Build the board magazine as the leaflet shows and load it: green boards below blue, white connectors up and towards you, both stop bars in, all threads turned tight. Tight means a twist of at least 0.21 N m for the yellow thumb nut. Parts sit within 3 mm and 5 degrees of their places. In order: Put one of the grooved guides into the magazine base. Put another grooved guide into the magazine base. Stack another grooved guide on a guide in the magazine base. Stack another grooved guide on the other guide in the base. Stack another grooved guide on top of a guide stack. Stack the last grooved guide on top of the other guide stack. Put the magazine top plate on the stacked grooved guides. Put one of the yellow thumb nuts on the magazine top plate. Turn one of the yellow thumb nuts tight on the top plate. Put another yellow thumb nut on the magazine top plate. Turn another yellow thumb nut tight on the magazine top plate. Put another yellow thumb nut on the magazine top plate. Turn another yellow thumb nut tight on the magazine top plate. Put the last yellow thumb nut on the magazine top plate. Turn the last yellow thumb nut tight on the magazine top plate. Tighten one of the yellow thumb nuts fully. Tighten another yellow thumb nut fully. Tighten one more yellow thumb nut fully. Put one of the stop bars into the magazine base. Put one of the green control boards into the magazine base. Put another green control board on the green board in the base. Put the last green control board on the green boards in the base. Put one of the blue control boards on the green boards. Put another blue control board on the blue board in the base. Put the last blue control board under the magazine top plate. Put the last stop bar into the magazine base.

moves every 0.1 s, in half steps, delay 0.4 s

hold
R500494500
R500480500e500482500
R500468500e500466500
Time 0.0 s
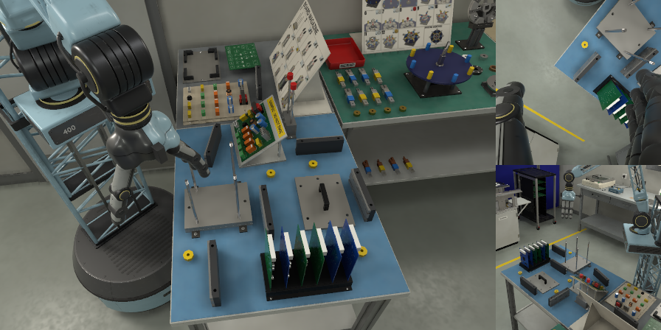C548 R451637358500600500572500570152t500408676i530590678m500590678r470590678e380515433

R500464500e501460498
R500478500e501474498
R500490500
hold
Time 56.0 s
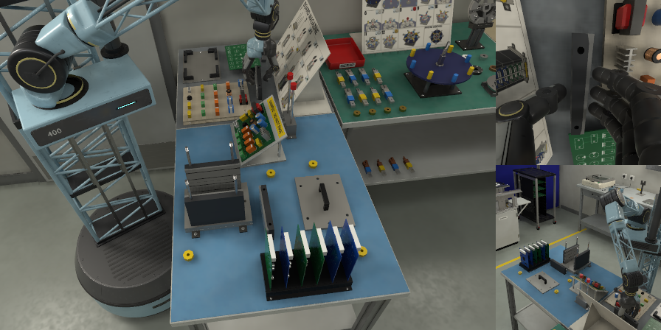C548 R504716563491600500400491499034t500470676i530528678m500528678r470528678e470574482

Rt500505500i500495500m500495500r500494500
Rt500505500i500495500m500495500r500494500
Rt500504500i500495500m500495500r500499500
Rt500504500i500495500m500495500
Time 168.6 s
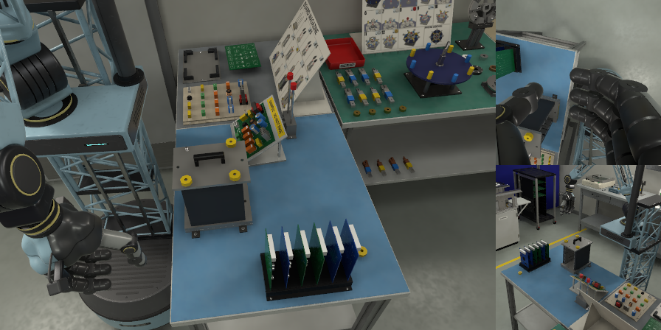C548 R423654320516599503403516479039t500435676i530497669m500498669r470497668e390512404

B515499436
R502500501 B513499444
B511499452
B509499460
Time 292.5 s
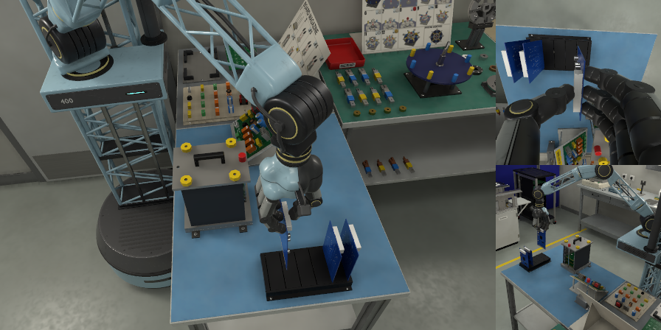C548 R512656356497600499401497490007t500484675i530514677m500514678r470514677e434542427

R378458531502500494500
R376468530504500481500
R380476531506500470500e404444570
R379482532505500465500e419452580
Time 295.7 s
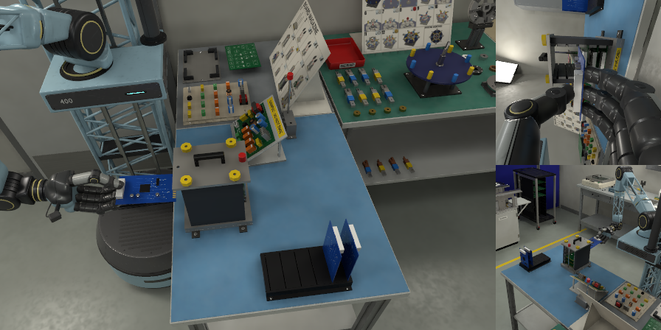C548 R401695402598513511487599499007t500484675i530514677m500514678r470514677e330570388

hold
R504500501501500498500
R509500501501498496500
R512502501500498493500
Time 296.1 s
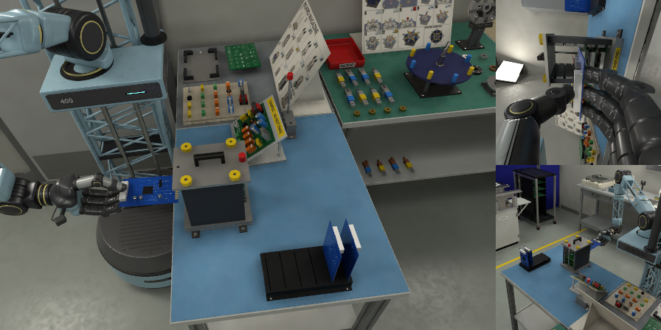C548 R402698402599510510490599499007t500484675i530514677m500514678r470514677e328575386

R512502501500500493500
R513500502502500494500
R516500502
R516500502
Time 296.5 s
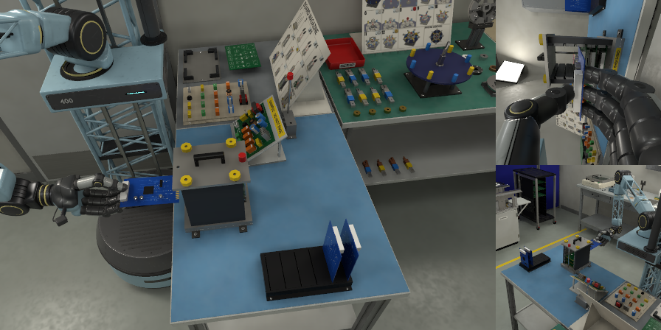C548 R403698402599509511491600499007t500484675i530514677m500514678r470514677e328576386

R516500502
R515500503
R515500503
R510498503
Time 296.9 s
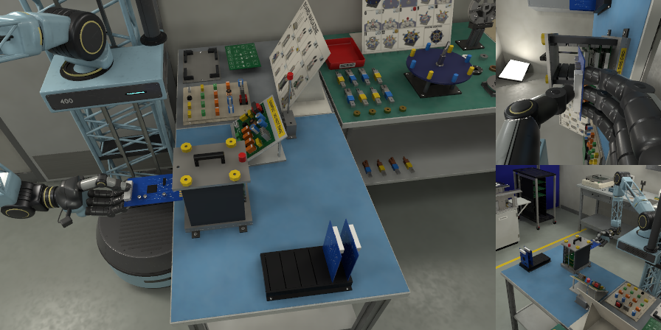C548 R405698402599505511495600500007t500484675i530514677m500514678r470514677e328579384

R504498501
Rt500521490r500487495
hold
hold
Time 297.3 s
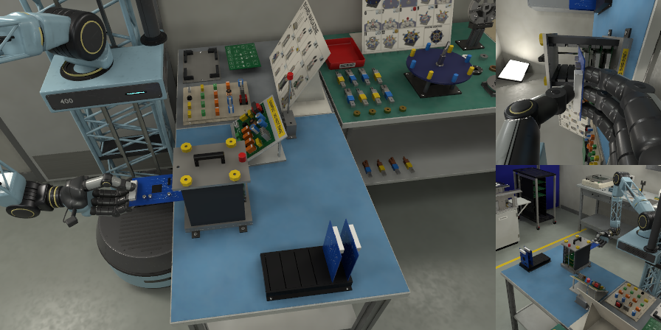C548 R409698403599505511495600500007t500484675i530514677m500514678r470514677e329580383

R520500502
R544500504
R561500507
R565500509
R566498510e536510487
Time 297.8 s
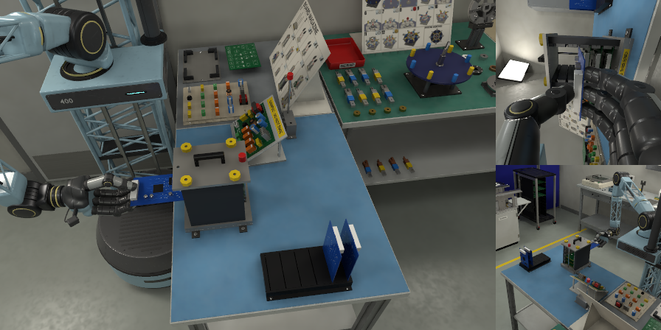C548 R409698403599505511495600500007t500484675i530514677m500514678r470514677e329580383

R567500508e540510484
R567498508e539510486
R566500507e535510488
R557500506e531510490
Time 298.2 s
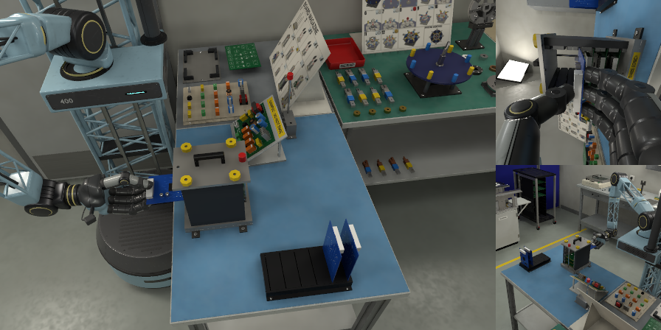C548 R422698404599505511495600500007t500484675i530514677m500514678r470514677e334581381

R548498505e527508492
R527498504e515504496
R510500503e506502499
Re500502500
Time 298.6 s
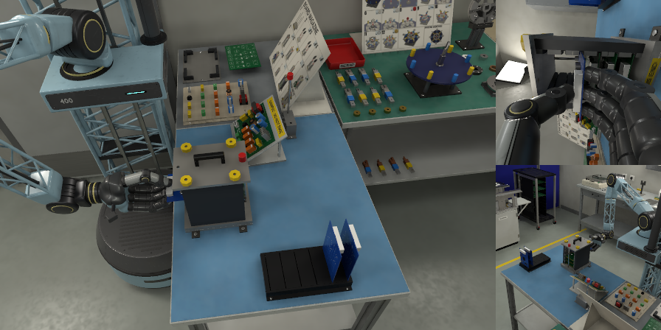C548 R436698406599505511495600500007t500484675i530514677m500514678r470514677e342583378

hold
Rt500516493i500491497m500491497r500491496
Rt500506498i500497499m500497499r500497499
Rt500499500i500501500m500501500r500501500
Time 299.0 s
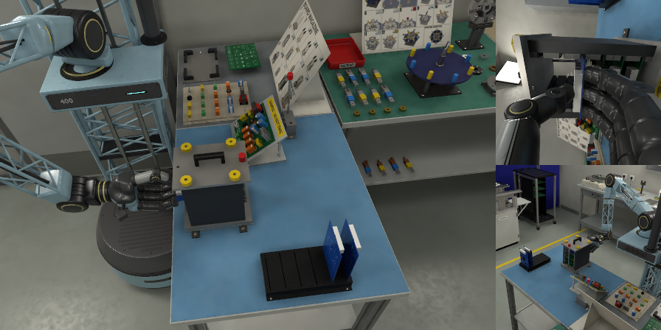C548 R441698406599505511495600500007t500484675i530514677m500514678r470514677e346584377

hold
Rt500499500i500501500
Rm500501500r500501500
Rt500497500i500503500m500503500r500503500
Rt500496499i500504499m500504499r500504499
hold
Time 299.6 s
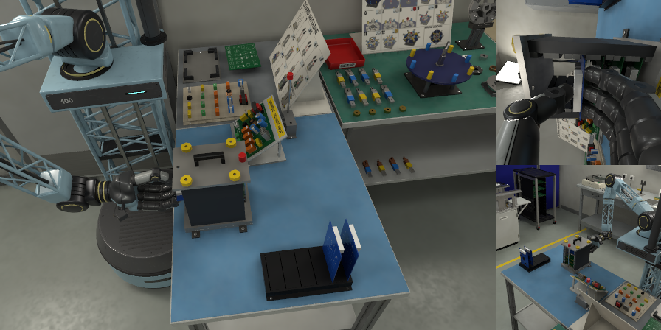C548 R441698406599505511495600500011t500481675i530516678m500516678r470516678e346584377

Rt500498500i500503500m500503500r500503500
R496500499
R477500498t500499501
R459504496t500499501i500501501
R461520497
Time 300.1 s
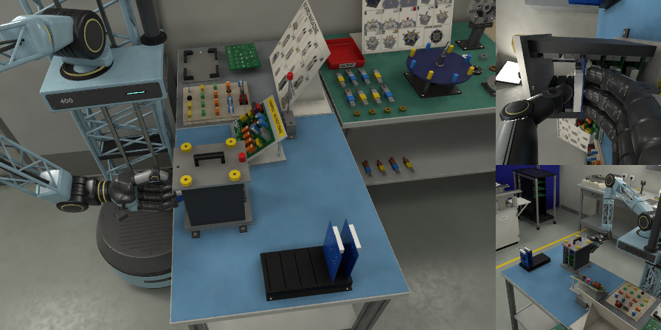C548 R441698406599505511495600500017t500478675i530519677m500519677r470519677e346584377

R478536497500500503500
R503532500499500504500
R520516502
R531506505
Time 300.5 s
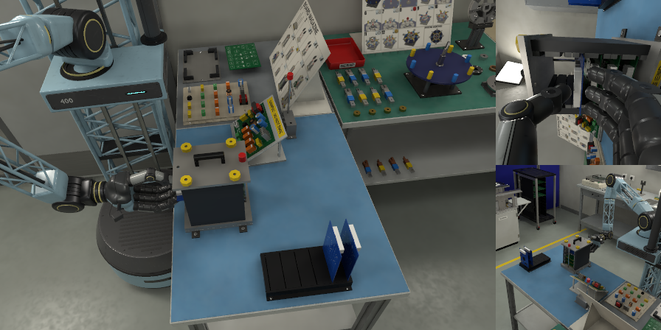C548 R436698406599505511495600500020t500477676i530521678m500521678r470521678e343584378

R534502504e522506493
R527500504e521504495
R517500504e514502498
R507500500500502500500e506502499
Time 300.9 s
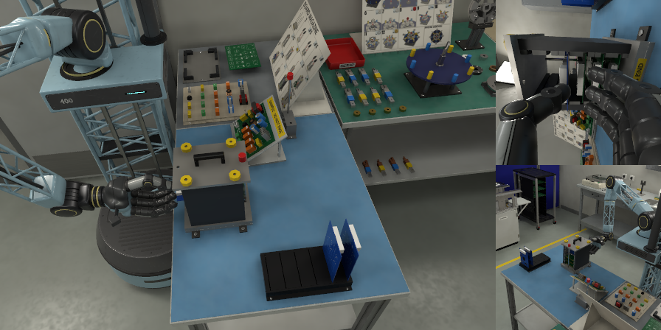C548 R435704406599507511493600500021t500477676i530521678m500521678r470521678e343588376

hold
R502498501
hold
R496500499t500502500i500498500m500499501r500499501
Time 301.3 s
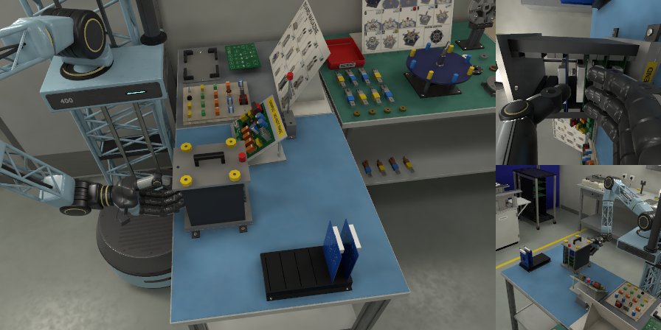C548 R441704406599507511493600500021t500477676i530521678m500521678r470521678e346589375

R472500498m500500501r500501500
R449496493t500508498i500496499m500497499r500497499
R443474484499500509500t500513495i500492497m500493497r500493497e462444529
R454452475498498516500t500499500i500499500m500499500r500501500e479400544
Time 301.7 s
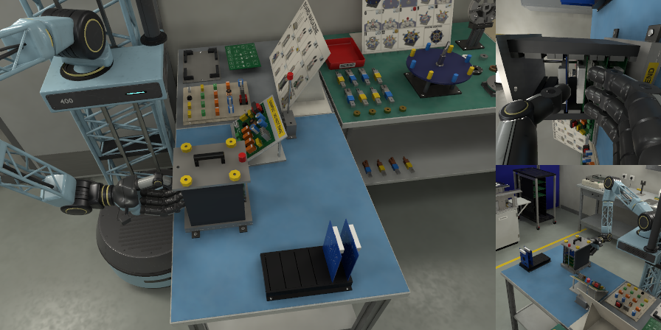C548 R441704406599507510493600500021t500477676i530521678m500521678r470521678e347589375

R465438470498498520500t500496502m500501501r500500501e505374555
R481436467498500520500
R495436465498500520500
R503436465498500520500
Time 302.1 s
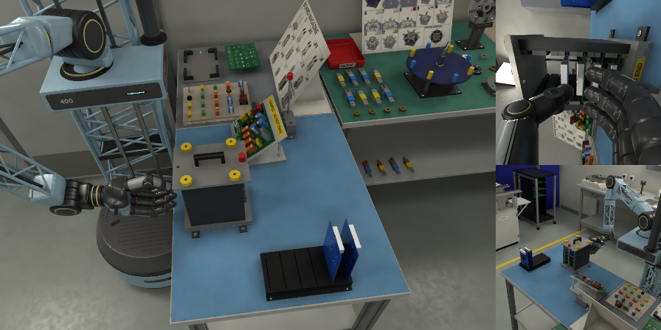C548 R433703405599509510491600500011t500483674i530517677m500518677r470518677e341585378

R507436466497500522500
R518436461497500522500
R527436458495500524500
R535438454497500525500
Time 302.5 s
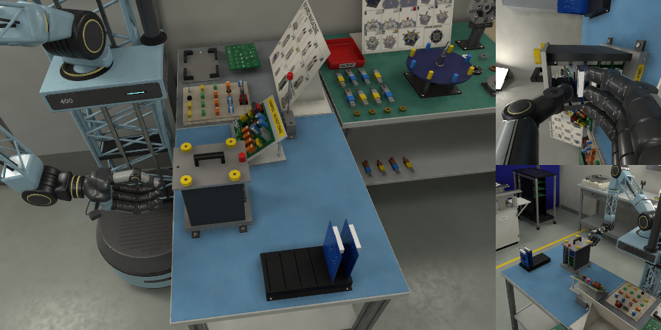C548 R428690398597523510477597498015t500480676i530518678m500519678r470519678e345559390

R550436450498500528500
R570434446497500532500
R588440445495500535500
R596448448495500535500
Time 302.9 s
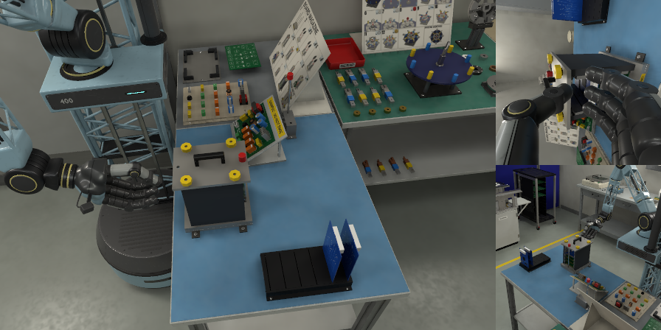C548 R431677390592539510461592496016t500480676i530518678m500519678r470518678e355538406

R596458450495500535500
R594468457496500534500
R591476464496502529500
R589482467495502528500
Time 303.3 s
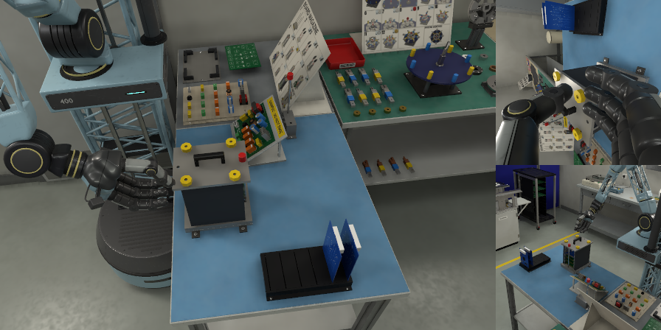C548 R444665379581558509442581494016t500480676i530518678m500519678r470518678e370522424

R591486469495502528500e557506506
R596490472496500529500e552514493
R597494473496500529500e555522485
R599498474495500531500e566528483
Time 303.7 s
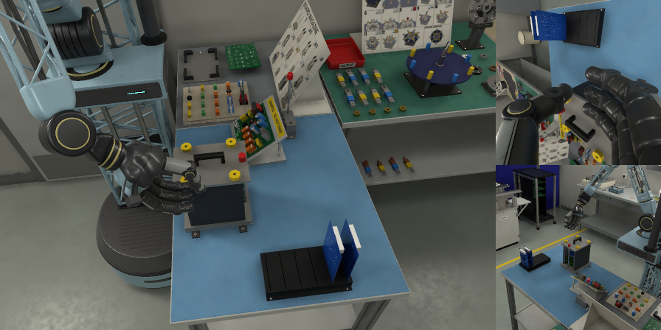C548 R463658370565575508425566492016t500479676i530518678m500519678r470518678e384518432

R604500478495502531500e575536480
R610506480494502533500e584548474
R617512480495500535500e596564465
R620514482495500535500e599576460
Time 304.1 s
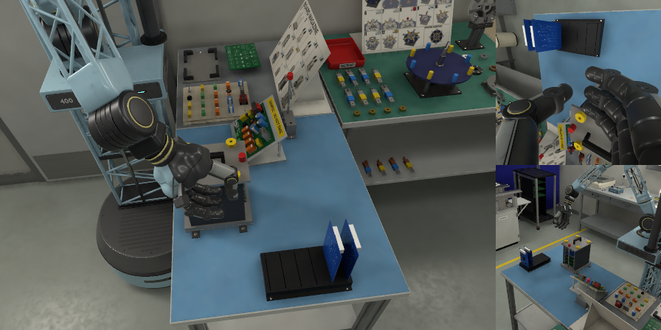C548 R482656364549587506413549491016t500479676i530518678m500519678r470518678e396521431

R616518484496502534500e611586468
R606522489495502531500e618590485
R597524495495500528500e616592496
R589524499495500524500
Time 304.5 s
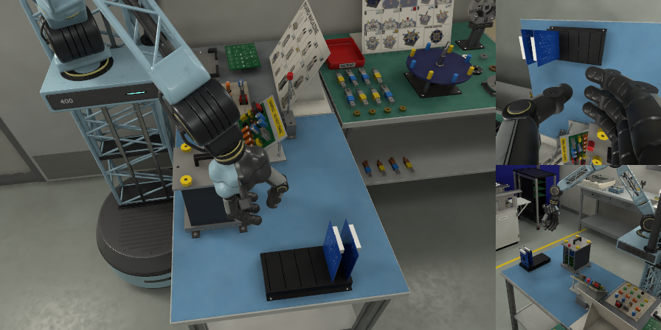C548 R504657360528596504405528490016t500479676i530518678m500519678r470518678e413531425

R584526498496500519500
R590530500498500513500
R598538503e594612515
R591538506e582606519
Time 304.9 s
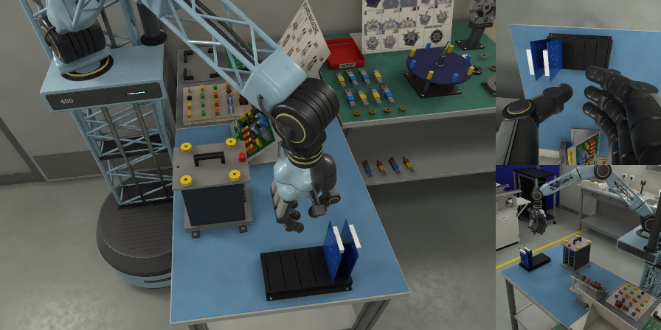C548 R526660357506600501401506490016t500479676i530518678m500519678r470518678e436549421

R574532510e561590514
R543520506
hold
hold
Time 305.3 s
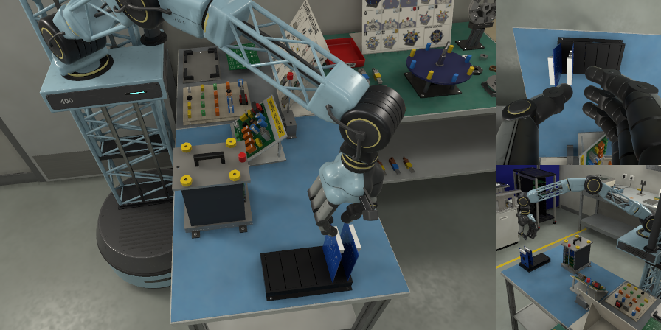C548 R545666357495600500401495490016t500479676i530518678m500519678r470518678e456571422

R497498500
hold
R502520501
R504546505
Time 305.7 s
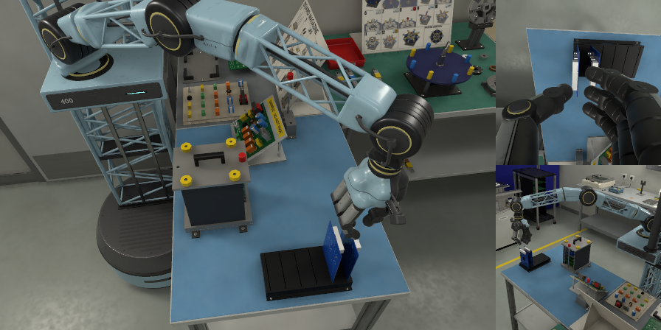C548 R555671358495600500401495490016t500479676i530518678m500519678r470518678e464584424

R504566505498500499500
R502568504
R499552502
R497534500
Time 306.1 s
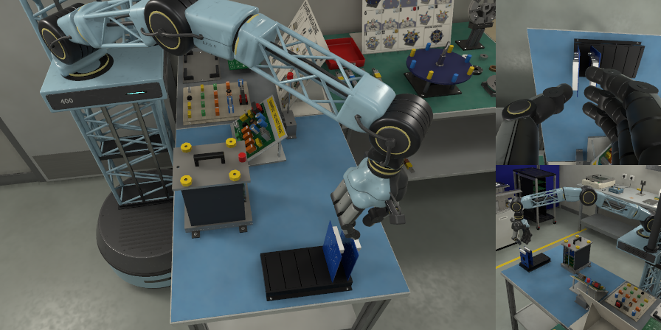C548 R555672358496600500401496490016t500479676i530518678m500519678r470518678e464584424

R500524500
R500522500
R500514500
hold
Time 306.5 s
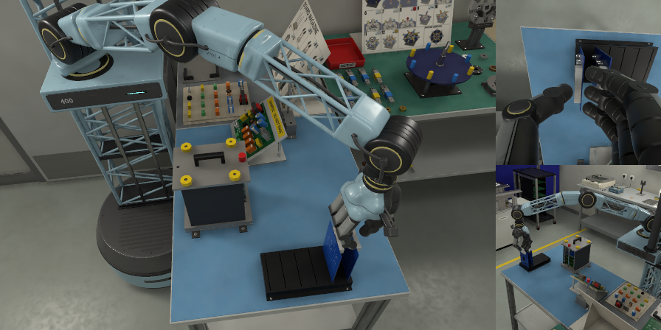C548 R556684359496600499401496490016t500479676i530518678m500519678r470518678e466588423

hold
hold
hold
Rt500503500i500498500m500498500r500498500
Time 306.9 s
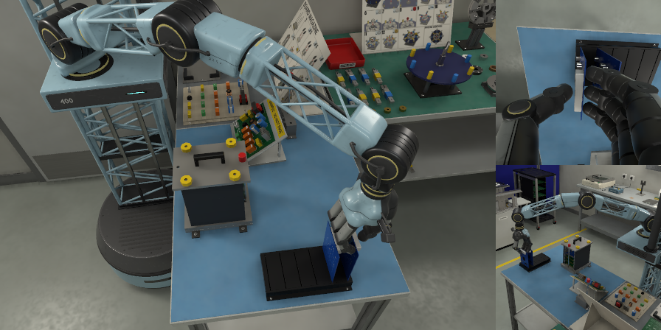C548 R556689359496600499401496490016t500479676i530518678m500518678r470518678e466590423

Rt500506500i500495500m500495500r500496500
Rr500496500
R500500500t500506500i500495500m500495500r500495500
Rt500507497i500497499m500497499r500497499
Rt500515492i500492496m500492496r500493496
Rt500524487i500488494m500488494r500488494
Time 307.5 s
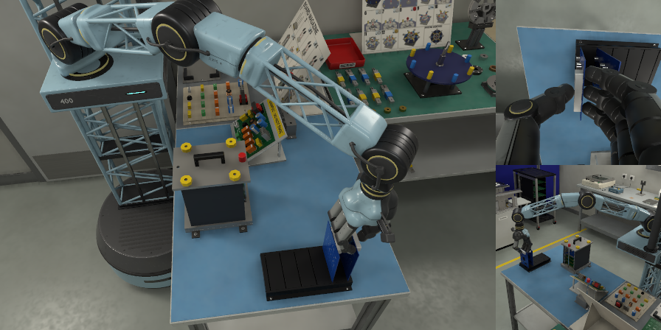C548 R556689359496600499401496490011t500482676i530516678m500516678r470516678e466590423

Ri500487495
R500492500i500487495m500487495r500488496
R500474500
R500452500
R497436500
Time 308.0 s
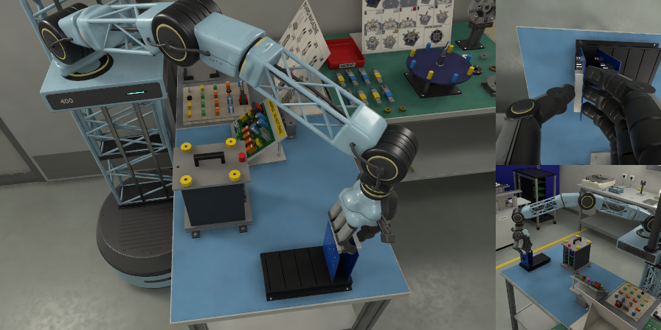C548 R556689359496600499401496490007t500485675i530515678m500515678r470515677e466590423

R497426500
R498406499
R497388500
R490376503
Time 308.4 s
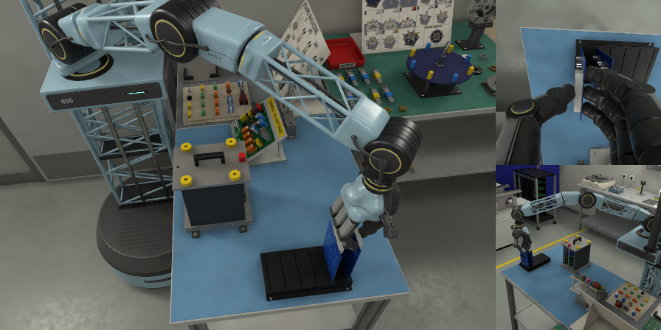C548 R556683359496600499401496490007t500485675i530515678m500515678r470515677e466588424

R477382508
R458400512
R441420514
R427432517
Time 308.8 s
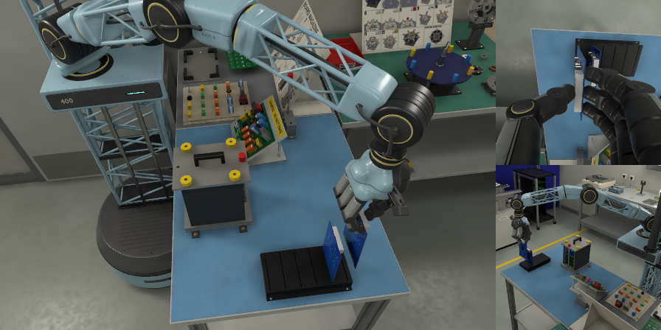C548 R556663359497600499401496490007t500485675i530515678m500515678r470515678e464581425

R418442518e433400519
R410448520
R400452520
R393456520
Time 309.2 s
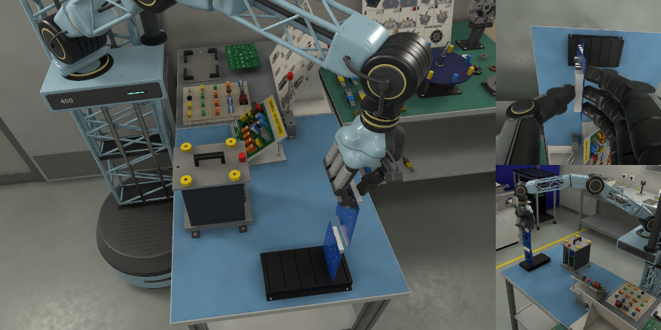C548 R547644361497600499401497490007t500485675i530515678m500515678r470515678e457564429

R383462523
R378466524
R374472526
R372476525t500522489r500487495
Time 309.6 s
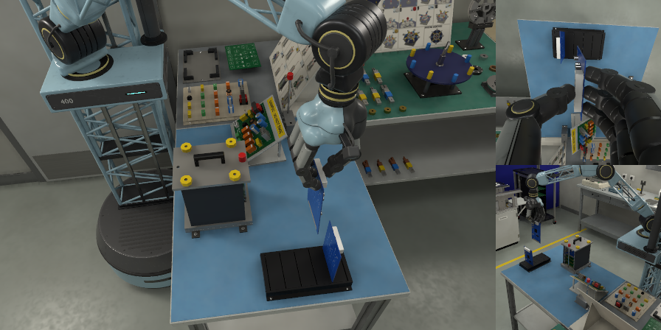C548 R528634366497600498401497490007t500485675i530515678m500515678r470515678e441543434

R372482525502500501500
R371486524502500497500
R375492524503500485500
R378498524504500473500
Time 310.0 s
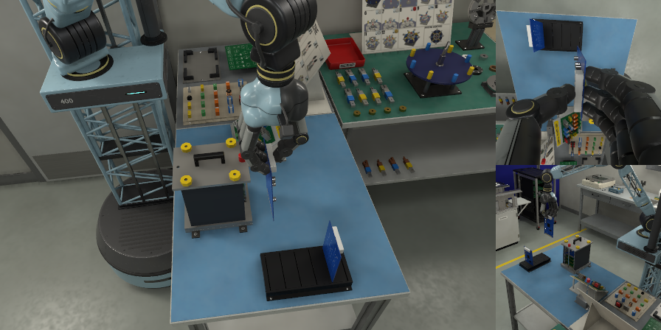C548 R503628371497600498401497490007t500485675i530515678m500515678r470515678e423526443

R378502524505500465500
R377506526506500460500
R377510526506500460500
R381516523505500462500
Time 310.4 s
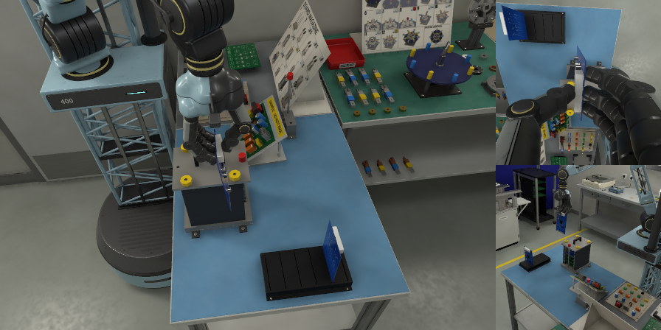C548 R477626376505600499401504490007t500485675i530515678m500515678r470515678e404513453

R385520524505500462500
R388526524507500463500
R389532525507498463500
R391540526505498462500
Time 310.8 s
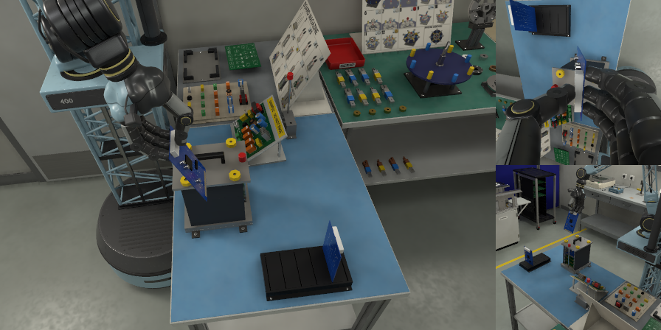C548 R453627381532595502406532490007t500485675i530515678m500515678r470515678e384505466

R393548527506498460500
R397556528506500460500e484516425
R407564525505500462500
R421568525505498465500
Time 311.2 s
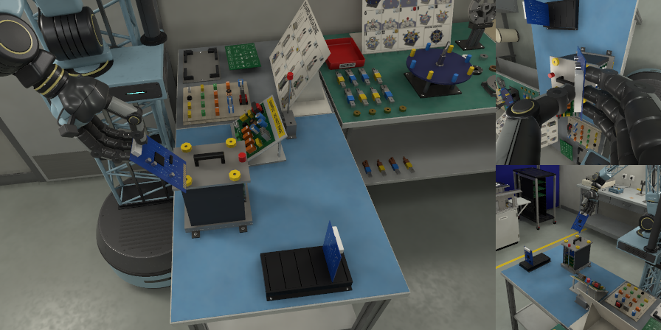C548 R431633386556583505418556491007t500485675i530515678m500515678r470515678e374503472

R437568524505498469500
R451566521504498473500
R460566518503500475500
R468566517503500475500
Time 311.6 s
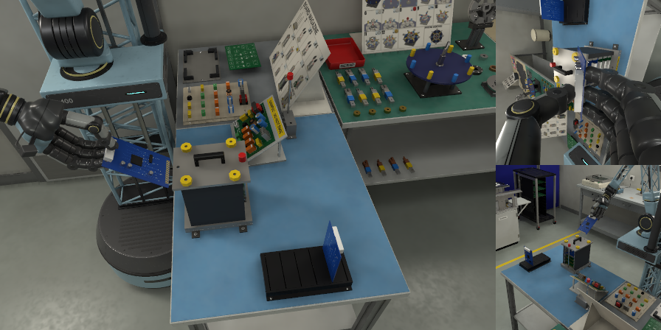C548 R411644392576564507436577493007t500485675i530515678m500515678r470515678e370506459

R478566514505500476500
R485566514503498478500
R490566515503498478500e424584407
R495566514503500478500e402588421
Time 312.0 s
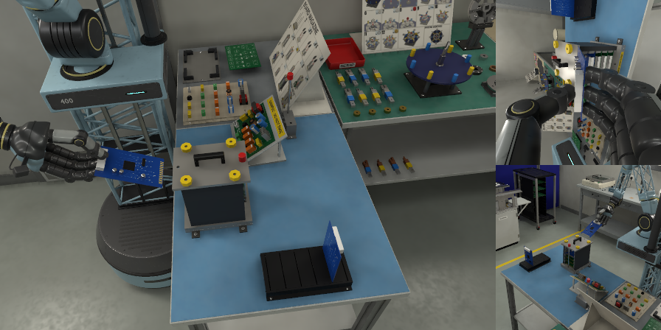C548 R401658396587548508452588495007t500485675i530515678m500515678r470515678e363516434

R501564513503500478500e400594430
R506564512502500480500
R512564511502500480500
R513562509502500480500
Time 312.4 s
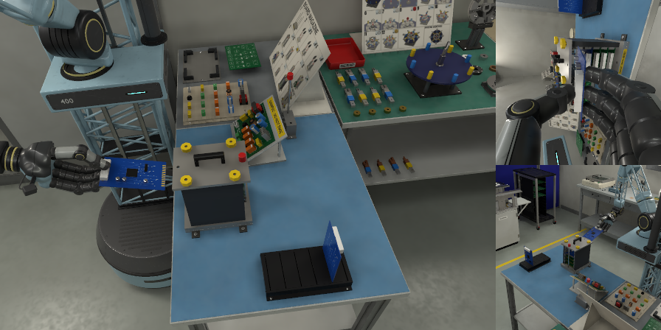C548 R399671399594533510467594496007t500485675i530515678m500515678r470515678e351533412

R514556508502502480500
R511536505
hold
hold
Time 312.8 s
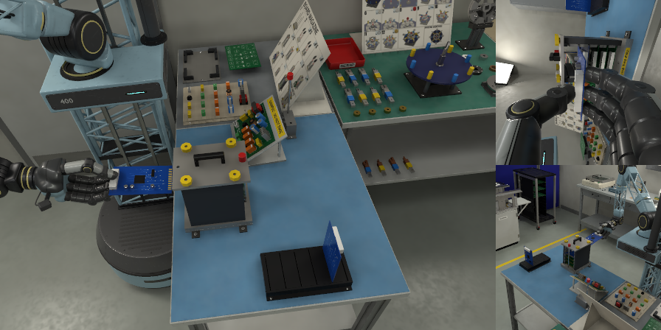C548 R400684401598518511482598498007t500485675i530515678m500515678r470515678e335553397

hold
R506500499502500497500
R513500499502498494500t500521490i500486495r500486494
R517500500502498494500
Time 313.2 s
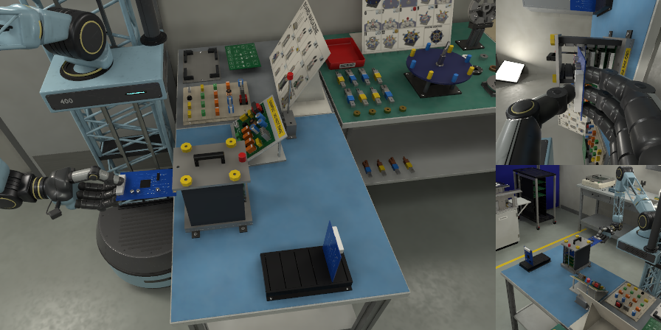C548 R402690402599511510490599499007t500485675i530515678m500515678r470515678e330567390

R519500501501500496500
R518500503
R518500503
R518500503
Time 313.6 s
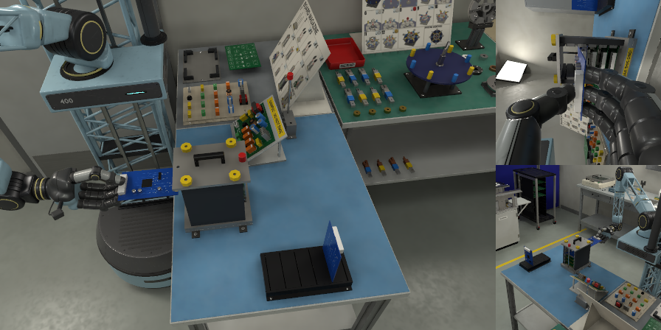C548 R403690402599508511492600500007t500485675i530515678m500515678r470515677e330569389

R518500503
R510498503
hold
hold
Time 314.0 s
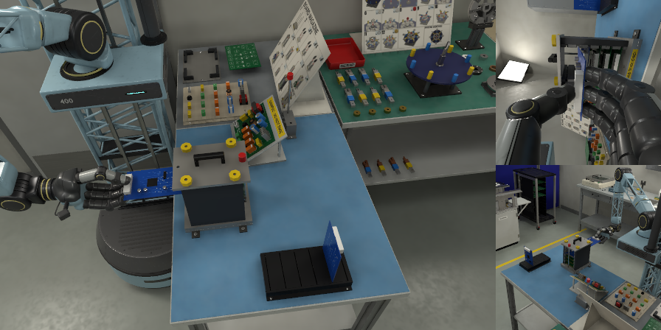C548 R407690402599507511493600500007t500485675i530515678m500515678r470515677e331570388

hold
R526500501
R553500505
R575500509e542510483
R578500511
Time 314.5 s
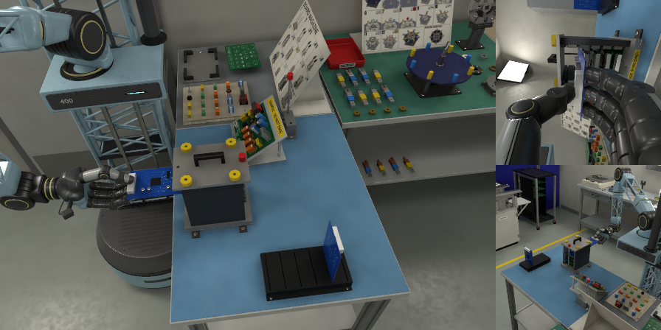C548 R409690403599507511493600500007t500485675i530515678m500515678r470515677e332570387

R578500511
R576500510500500500500
R570498508
R560498508
